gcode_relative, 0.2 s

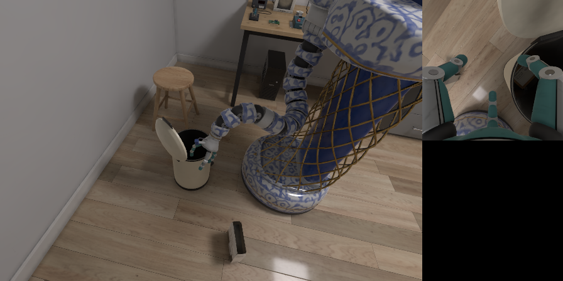R 540 287 400, 32 38 -87, 21 -92 -33, 99, tips 0 -58 147, 50 29 147, -50 29 147. Camera 427 887 1249, 8 -66 -75, -98 -20 8

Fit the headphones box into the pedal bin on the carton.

G91 G1 X-17.2 Y24.8 Z-5.6 A-0.4 B-2.5 C7.5 S99.5
